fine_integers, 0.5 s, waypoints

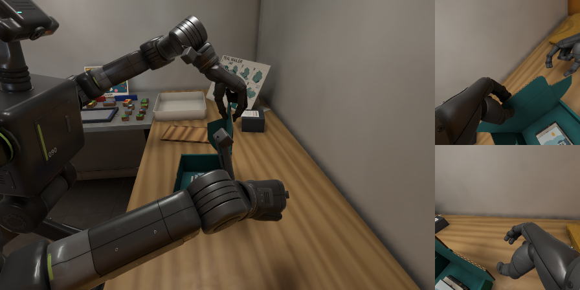R 658 -190 173, -7 71 -70, 100 9 -1, 50, tips 15 14 124, 23 79 125, 6 79 125, -10 40 66, -22 39 60. L 603 -5 284, 0 0 -100, -100 8 0, 6, tips 15 -35 125, 24 -57 126, 7 -57 125, -9 -40 65, -21 -39 59. Base. Camera 573 -594 539, -1 86 -51, 100 0 -1
65820,-19041,17281,-16658,-18193,-6892,5008,1507,1430,12416,2334,7940,12510,641,7937,12522,-966,4038,6580,-2165,3918,5990,60266,-544,28414,-21321,23067,1,649,1514,-3535,12469,2409,-5696,12564,659,-5672,12531,-943,-4007,6549,-2136,-3919,5950,0,0,0

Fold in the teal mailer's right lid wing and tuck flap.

65536,-17949,17382,-16248,-18484,-6777,5010,1502,1353,12414,2334,7946,12507,669,7957,12513,-969,4031,6539,-2146,3918,5942,60268,-563,28154,-21319,23069,1,31,1711,-5661,11736,2173,-4456,12247,568,-4564,12166,-1043,-4107,6349,-2136,-3919,5750,-8,-4,1
